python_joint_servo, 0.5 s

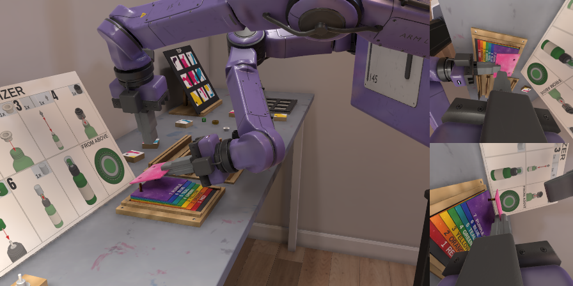R joints 87 12 60 100 -114 -129 83, 559 -77 940, 86 -41 -31, 28 -13 95, 1. L joints 109 -2 52 47 -6 -88 125, 594 -35 1028, -13 -27 -96, 91 -42 0, 0. Torso joints 791. Base. Camera 553 752 1273, -11 -94 -32, -99 11 -1
right.servo_j([1.510, 0.207, 1.043, 1.739, -1.993, -2.246, 1.453])
right.gripper.move(0.001)
left.servo_j([1.897, -0.043, 0.913, 0.829, -0.107, -1.538, 2.187])
left.gripper.move(0.000)
torso.move(0.791)
base.move(0.000, 0.000, 0.000)

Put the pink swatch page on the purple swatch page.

right.servo_j([1.495, 0.194, 1.028, 1.718, -2.007, -2.233, 1.461])
right.gripper.move(0.000)
base.move(0.000, 0.000, -0.001)
